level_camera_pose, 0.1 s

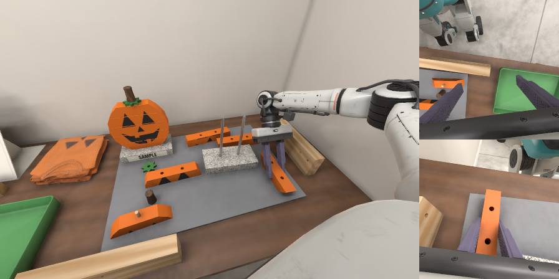R 236 463 356, 13 80 -59, -98 0 -22, 37. L -365 235 40, 0 100 0, -87 0 -50, 128. Base. Head -30 41. Camera 494, 0 65 76, 100 0 0
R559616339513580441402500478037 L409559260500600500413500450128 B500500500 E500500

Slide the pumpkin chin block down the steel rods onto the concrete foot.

R559611339512580441402500480000
